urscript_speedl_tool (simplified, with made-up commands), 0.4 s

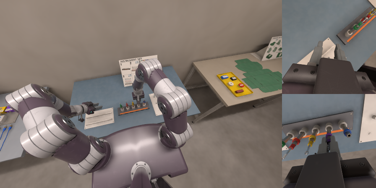R -22 751 410, 0 100 0, 97 0 23, 11. L -349 711 340, 41 74 54, 80 -1 -60, 34. Base. Camera 890, 0 84 54, 100 0 0

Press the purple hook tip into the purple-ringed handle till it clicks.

right: speedl(in_tool([0.000, 0.000, 0.013, -0.01, 0.00, 0.00]), a=5)
right: rq_move(175)
left: speedl(in_tool([0.000, 0.000, 0.000, 0.00, 0.00, 0.00]), a=5)
left: rq_move(162)
set_base([0.000, 0.000, 0.000])
